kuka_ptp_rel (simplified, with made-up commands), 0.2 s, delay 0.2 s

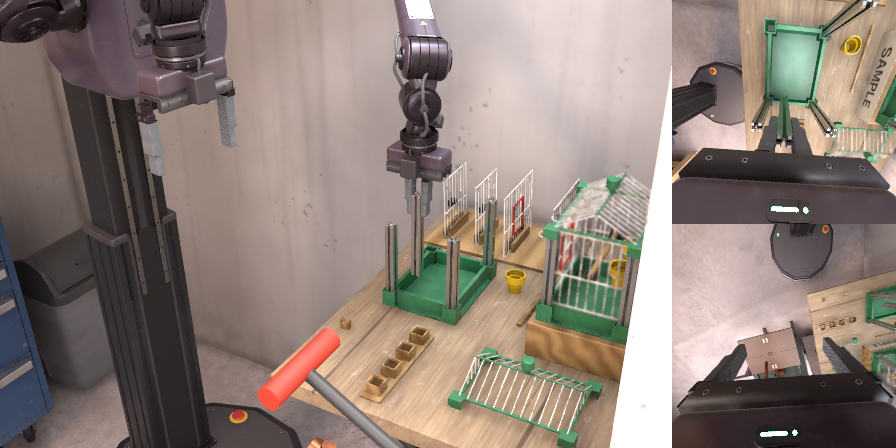R joints 132 46 -116 122 -79 26 162, 405 -183 479, 0 0 -100, 0 100 0, 110. L joints 88 56 -118 101 -61 -6 53, 434 285 214, 0 -1 -100, 99 16 0, 18. Torso joints 932. Base. Camera 1199 -756 863, -61 64 -47, 74 67 -4

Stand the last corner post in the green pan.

R: PTP_REL {A1 -0.03, A2 -0.07, A3 -0.02, A4 -0.12, A5 0.00, A6 0.02, A7 -0.06}
L: PTP_REL {A1 1.55, A2 7.25, A3 -2.77, A4 0.16, A5 1.32, A6 0.15, A7 -7.28}
L: GRIP(0.0)
